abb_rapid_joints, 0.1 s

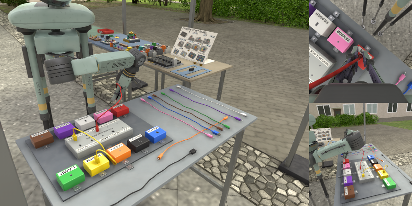R joints 6 109 -82 123 -50 99 58, 380 246 99, -21 -36 -91, -87 50 0, 11. Torso joints 618. Base. Camera 1430 21 628, -82 34 -46, 37 93 3
MoveAbsJ [6.0,108.8,-82.5,122.9,-49.6,99.1,58.2], vmax, fine, tool0;
g_MoveTo 11.5;
Set_torso [617.7];
Set_base [0.0,0.0,0.0];

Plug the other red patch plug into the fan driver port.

MoveAbsJ [5.1,108.6,-83.4,120.9,-50.7,99.6,57.0], vmax, fine, tool0;
g_MoveTo 2.7;
Set_base [0.1,-0.2,0.0];
